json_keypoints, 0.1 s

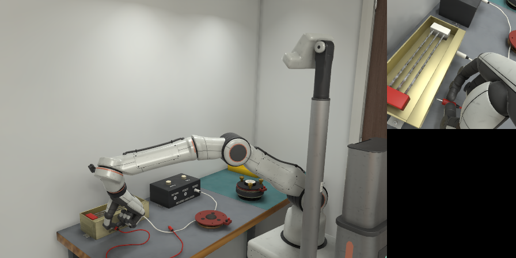R 456 593 884, 24 28 -93, 17 -96 -24, 0, tips 26 53 154, 30 78 158, 9 65 87, -14 62 78, -32 60 71. Camera -605 1065 1489, 77 -60 -20, -62 -79 1
{"arm": {"points": [427.9, 560.1, 995.5, 454.6, 602.7, 886.1, 458.0, 583.6, 881.3], "thumb": [25.7, 52.6, 154.4], "index": [29.7, 77.8, 158.1], "middle": [9.5, 64.8, 86.8], "ring": [-14.3, 62.0, 77.7], "little": [-32.1, 60.4, 70.7]}}

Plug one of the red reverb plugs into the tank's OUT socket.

{"arm": {"points": [421.1, 559.3, 995.6, 447.7, 602.0, 886.1, 451.1, 582.5, 881.3], "thumb": [28.7, 66.7, 147.2], "index": [29.1, 62.8, 148.2], "middle": [9.5, 64.6, 88.3], "ring": [-14.3, 62.0, 78.8], "little": [-31.4, 59.7, 71.2]}}
